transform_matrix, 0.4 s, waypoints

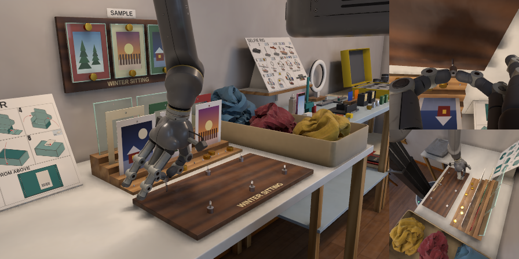R 509 5 59, 27 -1 -96, 20 98 5, 7, tips 0 -18 158, 30 103 172, 0 13 160, -30 103 172. Camera 16 666 401, 50 -83 -25, -86 -51 -3
matrix: -0.940 0.204 0.272 0.509 0.210 0.978 -0.009 0.005 -0.267 0.048 -0.962 0.059; gripper: 0.007; thumb: 0.000 -0.018 0.158; index: 0.030 0.103 0.172; middle: 0.000 0.013 0.160; ring: -0.030 0.103 0.172

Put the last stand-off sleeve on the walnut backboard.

matrix: -0.943 0.206 0.261 0.509 0.209 0.978 -0.017 0.005 -0.259 0.038 -0.965 0.037; gripper: 0.000; thumb: 0.000 -0.015 0.157; middle: 0.000 0.009 0.158; ring: -0.030 0.104 0.172
